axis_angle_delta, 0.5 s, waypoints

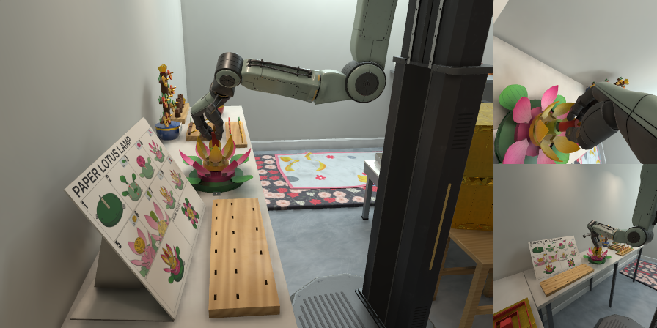R 458 -222 161, -28 -28 -92, 68 -73 1, 12, tips 19 39 148, 31 69 150, 8 72 150, -14 52 67. Base. Camera 573 877 517, -18 -91 -38, -98 20 0

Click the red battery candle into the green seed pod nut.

position: 0.1 0.1 -1.0; rotation: 0.41 -0.91 0.02 1.6; gripper: 0.0; thumb: 0.4 2.7 -1.0; index: -0.3 -1.4 -0.5; middle: -0.1 -1.2 -0.5; ring: 0.0 0.0 0.1
base: 0.0 0.0 0.0
